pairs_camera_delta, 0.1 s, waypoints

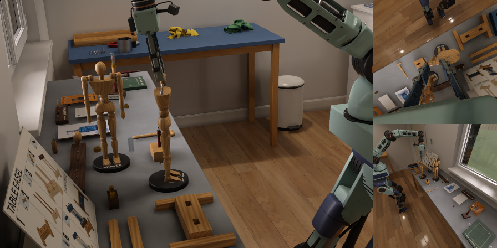R -78 -150 1425, 19 91 36, -1 37 -93, 37. Base. Camera 723, -5 -93 -37

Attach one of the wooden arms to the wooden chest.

position x=-2 y=+5 z=+0 rotation rx=+0.0 ry=-0.3 rz=+0.6 grip=-10 | base forward=+0 left=+0 turn_left=+0.0
